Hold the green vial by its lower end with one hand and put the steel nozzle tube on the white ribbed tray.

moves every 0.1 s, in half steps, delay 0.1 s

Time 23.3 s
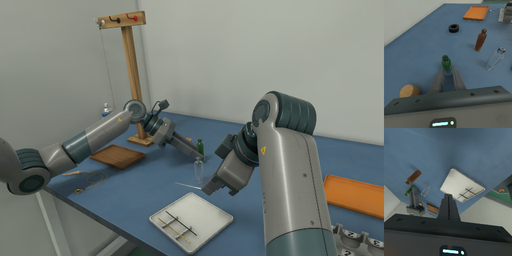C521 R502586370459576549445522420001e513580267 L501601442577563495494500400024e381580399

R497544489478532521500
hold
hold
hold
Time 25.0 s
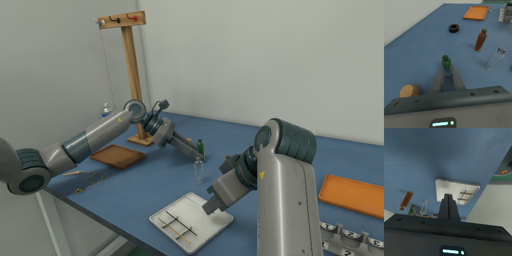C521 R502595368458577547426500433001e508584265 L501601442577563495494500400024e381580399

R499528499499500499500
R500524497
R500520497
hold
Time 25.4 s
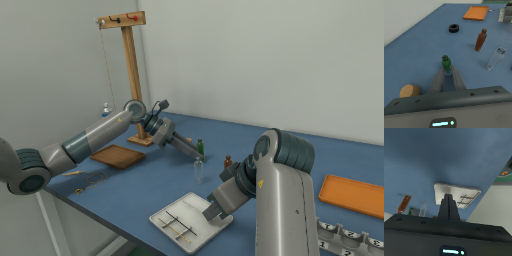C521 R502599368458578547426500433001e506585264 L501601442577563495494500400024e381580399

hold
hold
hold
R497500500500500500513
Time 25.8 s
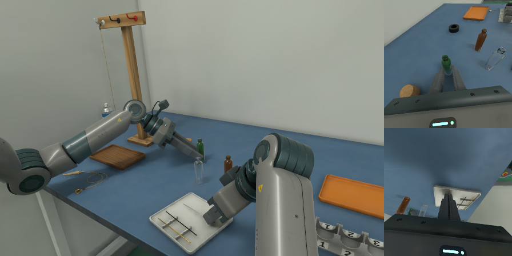C521 R502601367458578547426500433001e506585263 L501601442577563495494500400024e381580399

hold
hold
hold
R499494499 L499498499500500500520
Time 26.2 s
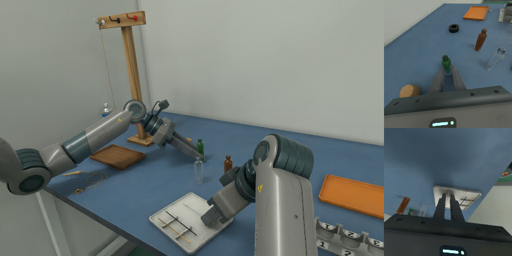C521 R502601367458578547426500433014e506585263 L501601442577563495494500400024e381580399

R500478497
R501458496500500500504
R506432492
R512412486500500500512e556458507 L497494500
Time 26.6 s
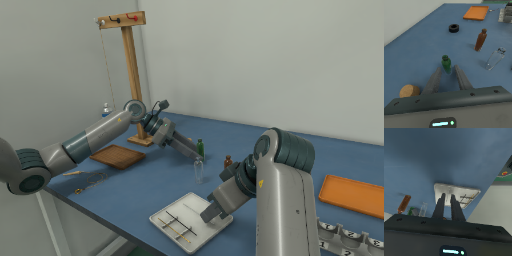C521 R502598367458578547426500433018e507585264 L501601442577563495494500400044e381580399

R517394481e582438496 L483482500
R523386475500500500510e595424489 L467466501
R522392474 L449446502
R519406473e568438493 L438424502
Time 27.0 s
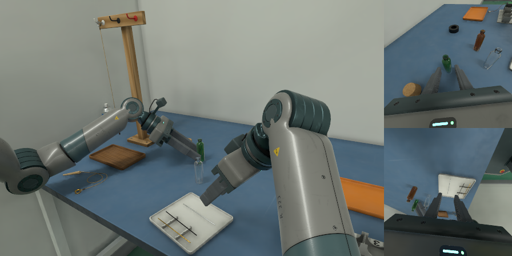C521 R505582364458578547426500433040e517577263 L498598443577563495494500400044e380580400

R512436480e545456495 L432406502
R506464489e528472498 L432396502
L443398502
L456408501
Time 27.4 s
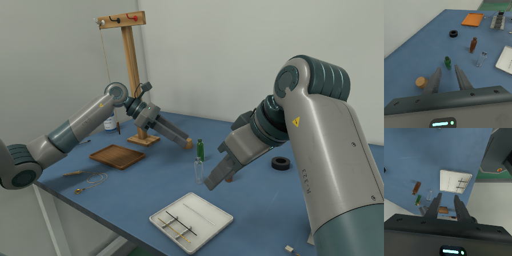C521 R507572362458578547426500433040e526569262 L488584443577563496494500400044e373579404

L472438499
L484464498
hold
R499498499
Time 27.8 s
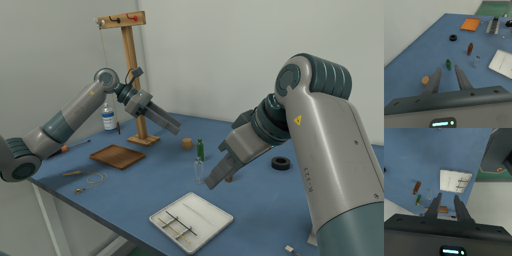C521 R507572362458578547426500433040e527569262 L484574443577563495494500400044e370575408

hold
hold
hold
hold
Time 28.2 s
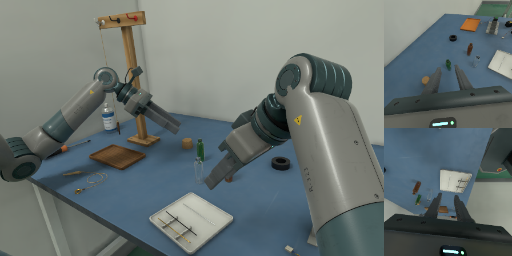C521 R507572362458578547426500433040e527569262 L484574443577563495494500400044e370575409

hold
hold
hold
hold
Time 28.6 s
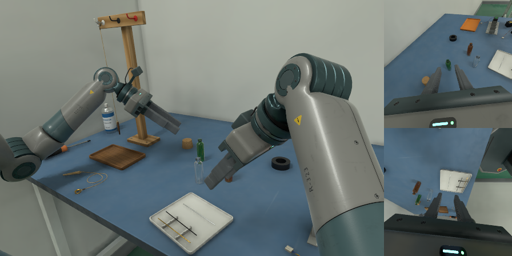C521 R507572362458578547426500433040e527569262 L484574443577563495494500400044e370575409

done
